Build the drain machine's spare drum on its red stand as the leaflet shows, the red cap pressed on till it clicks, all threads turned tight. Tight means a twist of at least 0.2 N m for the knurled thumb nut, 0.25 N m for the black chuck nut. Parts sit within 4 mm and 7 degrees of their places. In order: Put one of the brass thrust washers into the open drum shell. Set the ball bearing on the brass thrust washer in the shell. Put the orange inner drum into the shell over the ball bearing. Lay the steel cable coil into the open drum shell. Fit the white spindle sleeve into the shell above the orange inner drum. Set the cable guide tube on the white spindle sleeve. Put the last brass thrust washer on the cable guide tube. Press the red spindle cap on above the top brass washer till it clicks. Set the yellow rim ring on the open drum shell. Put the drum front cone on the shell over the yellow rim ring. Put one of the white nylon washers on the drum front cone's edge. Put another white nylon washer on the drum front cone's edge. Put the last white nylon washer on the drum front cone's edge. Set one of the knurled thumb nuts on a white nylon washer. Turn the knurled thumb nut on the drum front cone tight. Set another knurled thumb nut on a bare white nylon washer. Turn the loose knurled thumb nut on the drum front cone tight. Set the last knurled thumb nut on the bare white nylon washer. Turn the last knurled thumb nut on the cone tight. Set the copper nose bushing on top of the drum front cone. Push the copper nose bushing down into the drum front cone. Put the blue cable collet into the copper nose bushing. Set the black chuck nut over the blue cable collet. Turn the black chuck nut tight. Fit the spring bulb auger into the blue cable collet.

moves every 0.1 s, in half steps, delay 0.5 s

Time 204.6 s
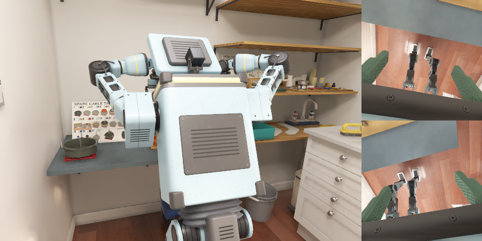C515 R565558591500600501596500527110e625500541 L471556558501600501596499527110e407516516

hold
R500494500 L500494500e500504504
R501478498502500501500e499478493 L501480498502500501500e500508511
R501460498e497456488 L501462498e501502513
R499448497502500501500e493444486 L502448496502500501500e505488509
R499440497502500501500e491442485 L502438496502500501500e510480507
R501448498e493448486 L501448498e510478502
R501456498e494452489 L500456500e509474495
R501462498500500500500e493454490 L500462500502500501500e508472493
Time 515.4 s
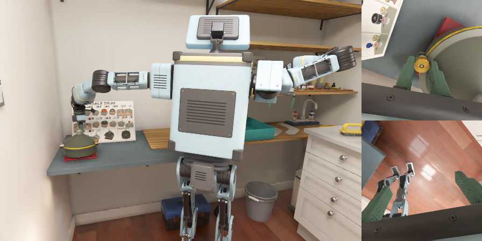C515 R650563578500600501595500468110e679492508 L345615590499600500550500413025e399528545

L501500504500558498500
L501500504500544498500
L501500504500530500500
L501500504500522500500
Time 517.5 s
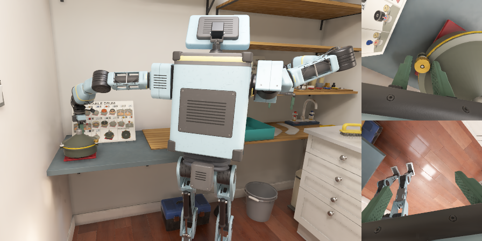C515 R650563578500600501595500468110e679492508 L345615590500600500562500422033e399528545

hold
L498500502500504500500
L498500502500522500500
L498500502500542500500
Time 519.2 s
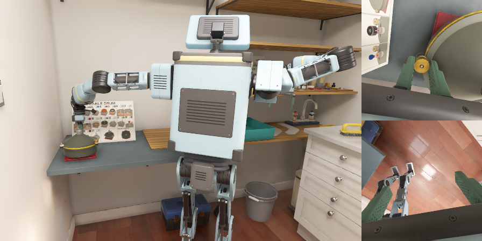C515 R650563578500600501595500468110e679492508 L345615590500600499527499404025e399529545

L500500502500518500500
L500500502500532500500
L500500502500526500500
hold
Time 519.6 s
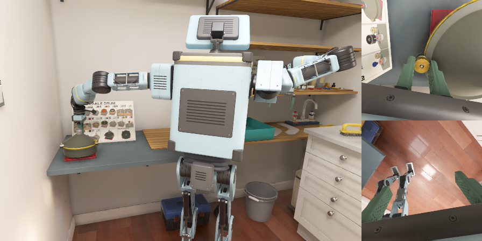C515 R650563578500600501595500468110e679492508 L345615590500600500514500401024e399529544

hold
L500500502500522500500
L500500502500538500500
L500500502500528500500
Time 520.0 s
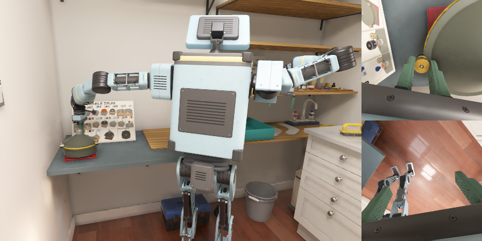C515 R650563578500600501595500468110e679492508 L345615590500600500500500400023e399529544

hold
L500500502500504500500
hold
hold
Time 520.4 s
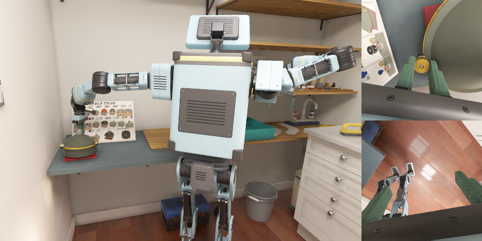C515 R650563578500600501595500468110e679492508 L345615590500600500489499401023e399529544

hold
L498500500500502500510
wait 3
L500496498
L502482500
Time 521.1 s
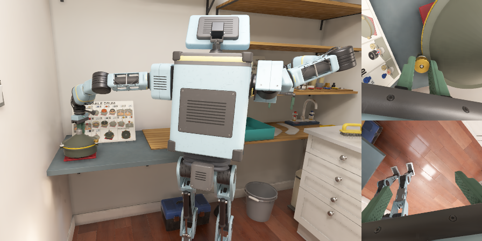C515 R650563578500600501595500468110e679492508 L345615590499600500482499402023e399529544

L509464503500500500507
L530452511500494498500
L554448519500484498500
L580460529500476500500
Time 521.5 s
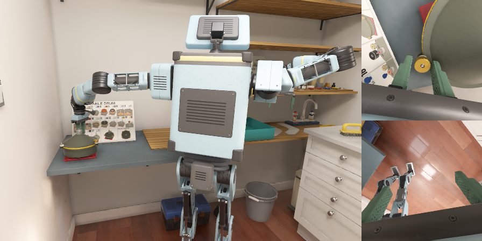C515 R650563578500600501595500468110e679492508 L345615590499600500481499402033e399530544

L597476536500470500500
L604490541500466500500
L602498541500464500500
L602504539500462498500
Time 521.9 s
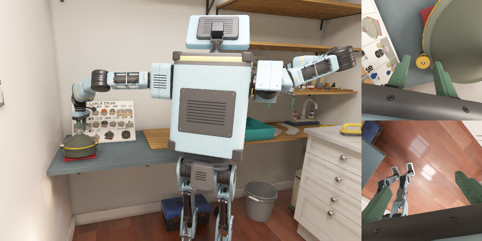C515 R650563578500600501595500468110e679492508 L348608591500600500482500402040e399526540

L600506538500462498500e498498511
L595508536500462500500
L594508537502462500500
L591510535500462498500
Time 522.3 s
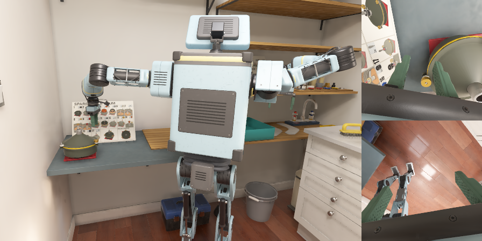C515 R650563578500600501595500468110e679492508 L367602599499600500503500400040e400518535

L589508534500462498500
L589508534500462500500
L587506534500462500500e499516541
L585508532500462500500
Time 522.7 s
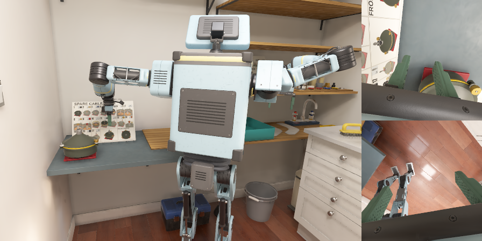C515 R650563578500600501595500468110e679492508 L388603607499600500530500405040e399517537

L585508532500462500500
L585506532500462500500
L583508533500464500500
L583508533500464500500
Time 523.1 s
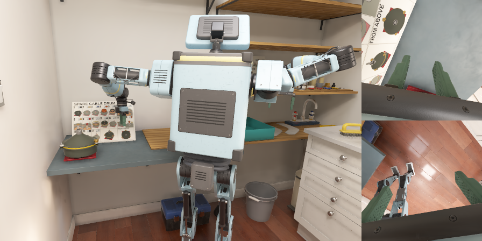C515 R650563578500600501595500468110e679492508 L408605614500600500555500417040e399517545

L583506533500462500500
L582506531500462500500
L582508531500462500500
L583508533500462500500
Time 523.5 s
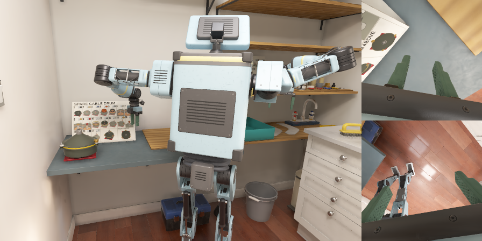C515 R650563578500600501595500468110e679493508 L426607621499600500576500435040e399521556

L583506535500462500500
L583508533500464500500
L585508532500464500500
L587508534500462500500e549516575
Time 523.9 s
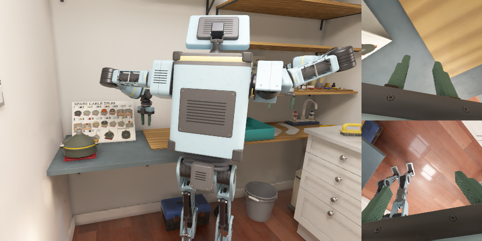C515 R650563578500600501595500468110e679493508 L444608628499600500591500459040e402525571

L589508536500462500500e555514576
L590506537502462500500
L591510533500464500500
L595506536502464500500
